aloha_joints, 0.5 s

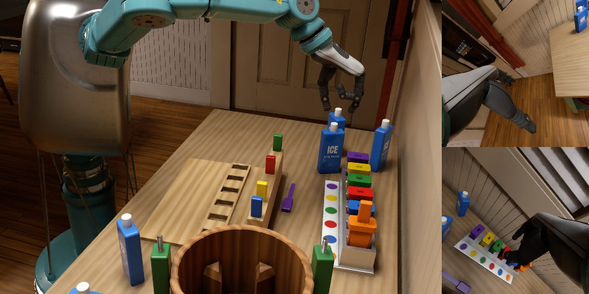R joints -2 121 7 91 93 -51 47, 550 -541 267, 1 -1 -100, 86 -51 1, 20, tips 15 22 124, 15 72 126, 6 43 74. L joints 107 45 -52 141 84 -115 87, 398 173 303, 0 0 -100, -100 0 0, 96, tips 15 12 123, 21 -106 124, 4 -106 125. Torso joints 193. Base. Camera 67 -1277 628, 26 84 -48, 96 -29 0
[1.867, 0.793, -0.915, 2.467, 1.472, -2.009, 1.519, 1.00, 0.015, 0.012, 0.123, 0.021, -0.106, 0.124, 0.004, -0.106, 0.125, -0.033, 2.120, 0.116, 1.593, 1.625, -0.892, 0.828, 0.21, 0.015, 0.022, 0.124, 0.015, 0.072, 0.126, 0.006, 0.043, 0.074, 0.193, 0.000, 0.000, 0.000]

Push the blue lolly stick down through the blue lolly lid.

[1.867, 0.792, -0.916, 2.468, 1.472, -2.010, 1.520, 1.00, 0.015, 0.012, 0.123, 0.021, -0.106, 0.124, 0.004, -0.106, 0.125, 0.686, 2.106, -0.620, 1.860, 1.583, -0.813, 0.722, 0.20, 0.015, 0.022, 0.124, 0.015, 0.071, 0.125, 0.006, 0.043, 0.074, 0.193, 0.000, 0.000, 0.000]
